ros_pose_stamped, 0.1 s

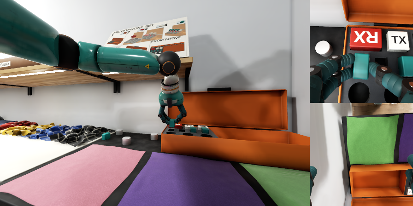R 395 -318 342, 0 0 -100, 0 100 0, 126, tips 0 -75 146, 12 74 147, -12 74 147. L 624 65 111, 59 0 -81, -1 -100 -1, 17, tips 0 17 145, 12 -17 146, -12 -17 146. Base. Head 15 0. Camera 178 23 185, 97 26 0, 26 -97 0
right_pose: {position: {x: 0.3945, y: -0.3181, z: 0.3415}, orientation: {x: 0.001, y: -1.000, z: 0.001, w: 0.000}}
right_gripper: {position: 0.1261}
right_thumb: {thumb_x: 0.0000, thumb_y: -0.0749, thumb_z: 0.1456}
right_index: {index_x: 0.0115, index_y: 0.0736, index_z: 0.1467}
right_middle: {middle_x: -0.0115, middle_y: 0.0736, middle_z: 0.1467}
left_pose: {position: {x: 0.6245, y: 0.0652, z: 0.1111}, orientation: {x: -0.951, y: 0.007, z: -0.309, w: 0.004}}
left_gripper: {position: 0.0173}
left_thumb: {thumb_x: 0.0000, thumb_y: 0.0172, thumb_z: 0.1451}
left_index: {index_x: 0.0115, index_y: -0.0168, index_z: 0.1465}
left_middle: {middle_x: -0.0115, middle_y: -0.0175, middle_z: 0.1462}
base: {forward: 0.0000, left: 0.0000, turn_left: 0.000}
head: {pan: 0.262, tilt: 0.000}

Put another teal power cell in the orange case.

right_pose: {position: {x: 0.3944, y: -0.3182, z: 0.3412}, orientation: {x: 0.001, y: -1.000, z: 0.001, w: 0.000}}
left_pose: {position: {x: 0.6281, y: 0.0353, z: 0.1058}, orientation: {x: -0.957, y: -0.001, z: -0.292, w: 0.007}}
left_gripper: {position: 0.0027}
left_thumb: {thumb_x: 0.0000, thumb_y: 0.0068, thumb_z: 0.1411}
left_index: {index_x: 0.0115, index_y: -0.0087, index_z: 0.1434}
left_middle: {middle_x: -0.0115, middle_y: -0.0100, middle_z: 0.1438}
base: {forward: 0.0002, left: 0.0000, turn_left: 0.000}
head: {pan: 0.264, tilt: 0.002}
